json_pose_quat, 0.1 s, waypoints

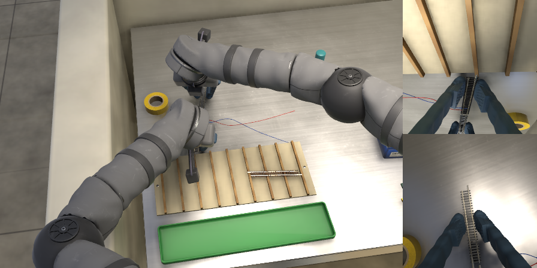R 766 -93 33, 32 -31 -89, -61 -79 6, 14. L 642 2 21, 37 -30 -88, 63 78 0, 14. Camera 38 333 956, 53 -30 -79, -52 -85 -2
{"right": {"position": [0.766, -0.093, 0.033], "rotation": [0.099, 0.923, -0.307, 0.208], "gripper": 0.014}, "left": {"position": [0.642, 0.002, 0.021], "rotation": [0.230, 0.324, 0.914, -0.081], "gripper": 0.014}}

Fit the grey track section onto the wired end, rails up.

{"right": {"position": [0.765, -0.091, 0.034], "rotation": [0.096, 0.924, -0.307, 0.205], "gripper": 0.007}, "left": {"gripper": 0.007}}
